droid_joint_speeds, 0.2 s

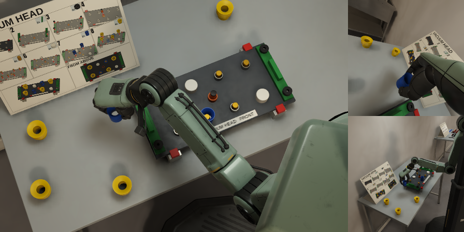R joints -68 3 104 18 -73 -28, 199 489 980, 0 1 -100, -10 100 1, 18, tips 19 29 148, 21 79 150, 8 53 76, -13 51 68. Torso joints 837. Base. Camera -149 164 2245, 30 13 -94, 41 -91 1

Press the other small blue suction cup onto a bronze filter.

[0.61, -0.12, 0.14, 0.32, -0.21, -0.56, 0.97, 0.000, 0.000, 0.000, 0.000, 0.000, 0.000, 0.000, 0.000, 0.000, 0.000, 0.000, 0.000, 0.000, 0.000, 0.000, 0.00]
